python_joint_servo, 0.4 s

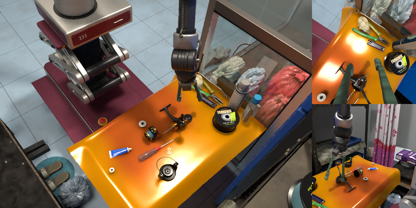R joints -34 64 -28 102 -98 -38 -9, 537 183 93, 3 26 -97, 70 68 20, 68. Torso joints 27. Camera 898 -342 909, -42 40 -82, 64 77 4
arm.servo_j([-0.592, 1.124, -0.497, 1.784, -1.713, -0.671, -0.154])
arm.gripper.move(0.068)
torso.move(0.027)

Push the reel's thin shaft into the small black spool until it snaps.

arm.servo_j([-0.755, 1.226, -0.684, 1.638, -1.907, -0.728, 0.564])
